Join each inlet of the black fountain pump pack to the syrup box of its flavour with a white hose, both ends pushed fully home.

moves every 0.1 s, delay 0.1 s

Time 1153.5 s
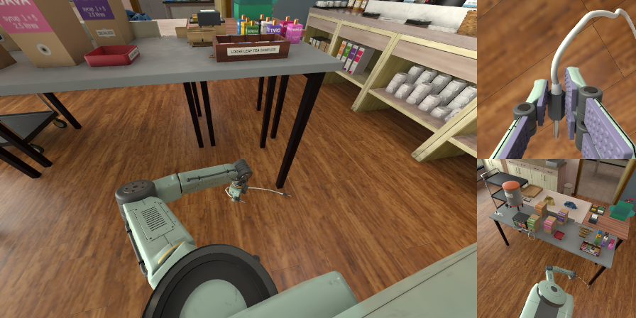C548 R493687352487599506538500593016e428604302

R485468491499480498500
R486468490499481498500
R486469490499482498500
R486469490499481497500
R486469491500481496500
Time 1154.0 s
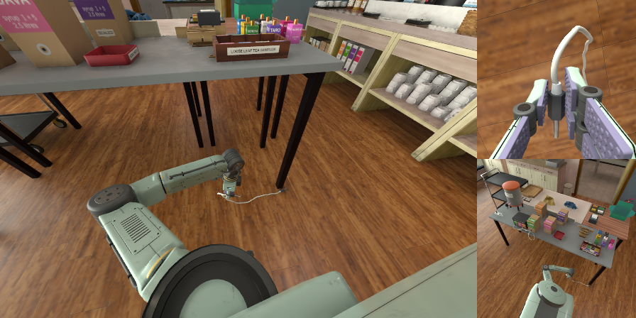C548 R485669347489599501503499600016e420598295

R487469491500481496500
R487469491500482496500e487492480
R486469491501481495500e487490478
R486469491501481495500
R486469491501481495500
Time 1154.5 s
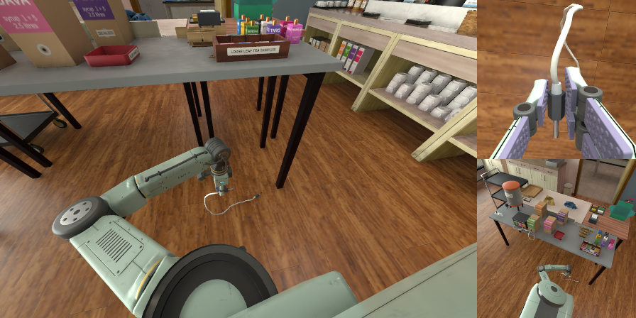C548 R478653342498600500469499595016e412595283

R487469491502482495500
R487470491502482496500
R487470491502482496500
R486469491503481496500e491492475
R486469491503481496500e492489476
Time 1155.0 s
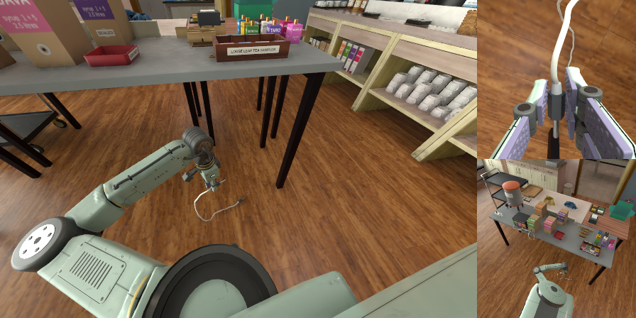C548 R471637337506600505439499579016e407592271

R486469491503481496500
R486469492503482496500
R486469491503482497500
R486469491503481498500
R486469491503481498500
